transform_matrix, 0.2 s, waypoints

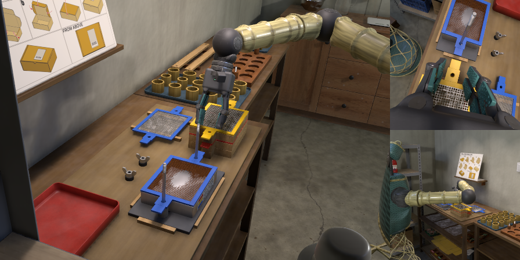R 676 -68 129, -1 46 -89, 100 2 0, 50. Base. Camera 357 951 675, 30 -83 -48, -93 -37 6
matrix: -0.012 1.000 -0.010 0.676 0.887 0.015 0.462 -0.068 0.462 -0.004 -0.887 0.129; gripper: 0.050
base: 0.000 0.000 0.000

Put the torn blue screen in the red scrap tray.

matrix: -0.007 1.000 0.000 0.674 0.889 0.007 0.458 -0.012 0.458 0.003 -0.889 0.124
